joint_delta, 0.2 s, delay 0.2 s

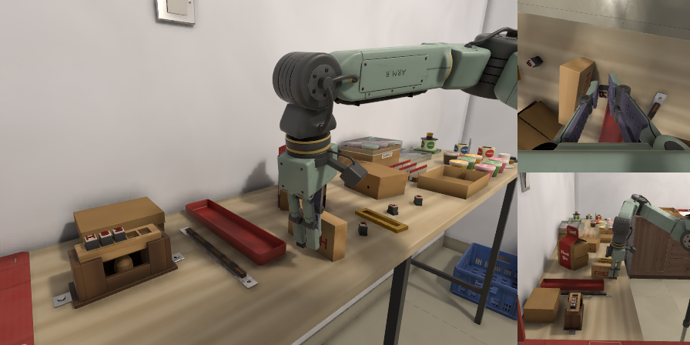R joints 44 108 -85 124 -79 94 -112, 615 91 62, 9 -19 -98, -21 96 -20, 15. Torso joints 616. Camera 303 416 291, 79 -55 -27, -58 -82 0

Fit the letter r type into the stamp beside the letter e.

R498513567516507499834485
